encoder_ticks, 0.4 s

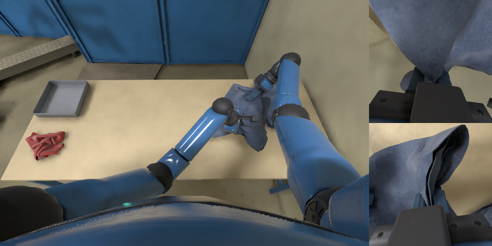R joints 21 51 39 25 -106 -79, 639 -330 1060, -11 48 -87, 86 -39 -32, 16. L joints -44 25 84 18 -83 109, 455 -250 1059, 8 -52 -85, 87 -38 31, 23. Torso joints 827. Base. Head 0 60. Camera 98 -1 1736, 50 0 -87, 0 -100 0
2283,2628,2494,2331,842,1149,16,1542,2333,3009,2257,1098,3285,23,827,0,0,2048,2048,2732

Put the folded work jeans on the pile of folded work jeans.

2272,2708,2384,2303,838,1051,9,1499,2357,3017,2199,1106,3415,17,827,0,0,2048,2047,2732
